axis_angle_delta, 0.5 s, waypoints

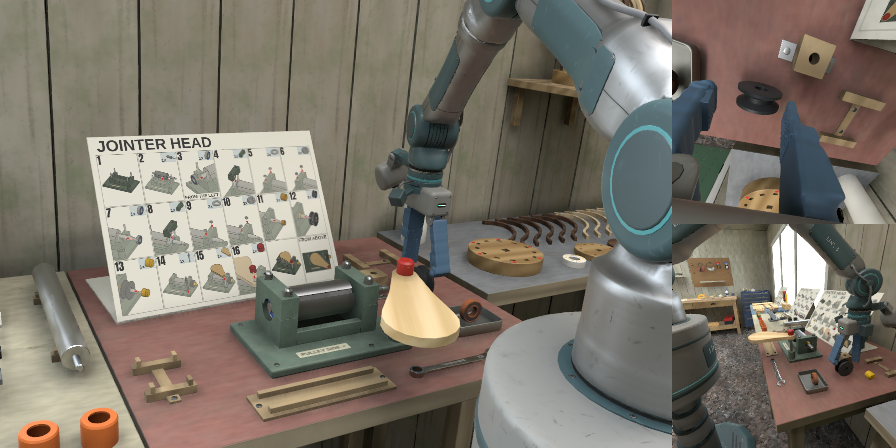R 667 -246 864, 6 0 -100, 100 -4 6, 75. Base. Camera -233 518 1283, 80 -52 -30, -53 -85 8

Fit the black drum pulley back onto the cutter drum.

position: -0.3 0.1 -3.9
base: 0.0 0.0 0.0
